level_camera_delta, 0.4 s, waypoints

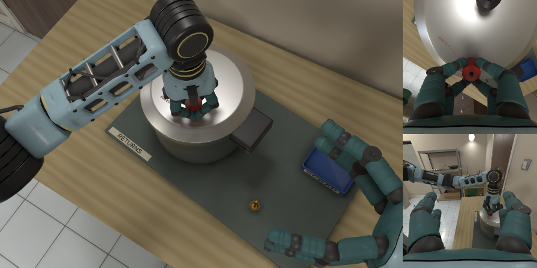R 92 370 98, -86 7 51, 51 4 86, 112, tips 19 -66 131, 19 66 131, -19 66 131, -19 -66 131. L -44 595 316, 0 100 0, 98 0 20, 12, tips 19 16 130, 19 -12 131, -19 -1 130, -19 5 130. Base. Camera 807, -4 92 40, 100 5 0

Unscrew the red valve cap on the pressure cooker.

R500500500 L500500501500500500507t500504500i500497500m500496500r500504500 B500500500
